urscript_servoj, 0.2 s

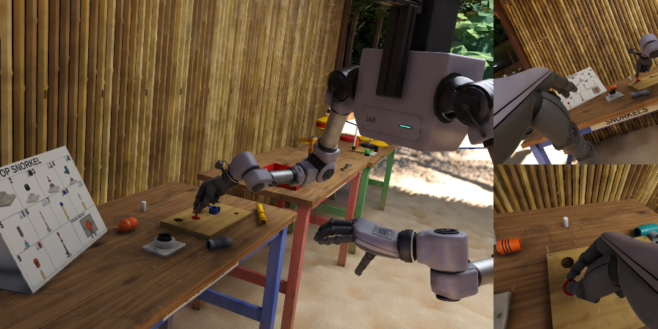R joints -18 23 110 -15 -71 117, 400 -464 84, 52 10 -85, -2 -99 -12, 0, tips 14 38 124, 21 53 126, 5 43 64, -12 42 57, -27 39 52. L joints -13 32 101 -72 57 108, 389 182 202, 17 -64 -75, -52 59 -62, 96, tips 15 12 123, 26 -105 124, 5 -106 125, -16 -106 122, -40 -102 103. Torso joints 489. Base. Camera 1113 832 587, -55 -80 -22, -83 54 11
servoj([-0.3065, 0.4032, 1.9143, -0.2643, -1.2363, 2.0478]) # right
rq_move(255) # right
set_thumb([0.014, 0.038, 0.124]) # right
set_index([0.021, 0.053, 0.126]) # right
set_middle([0.005, 0.043, 0.064]) # right
set_ring([-0.012, 0.042, 0.057]) # right
set_little([-0.027, 0.039, 0.052]) # right
servoj([-0.2213, 0.5632, 1.7680, -1.2537, 0.9903, 1.8914]) # left
rq_move(0) # left
set_thumb([0.015, 0.012, 0.123]) # left
set_index([0.026, -0.105, 0.124]) # left
set_middle([0.005, -0.106, 0.125]) # left
set_ring([-0.016, -0.106, 0.122]) # left
set_little([-0.040, -0.102, 0.103]) # left
set_torso([0.489])
set_base([0.000, 0.000, 0.0000])

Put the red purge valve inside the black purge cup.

servoj([-0.2000, 0.3336, 1.8960, -0.2614, -1.2592, 1.9175]) # right
rq_move(254) # right
set_thumb([0.018, 0.049, 0.121]) # right
set_index([0.020, 0.041, 0.121]) # right
set_middle([0.005, 0.044, 0.063]) # right
set_ring([-0.012, 0.043, 0.056]) # right
set_little([-0.027, 0.040, 0.051]) # right
servoj([-0.2204, 0.5646, 1.7673, -1.2526, 0.9904, 1.8914]) # left
set_base([0.000, 0.000, 0.0001])
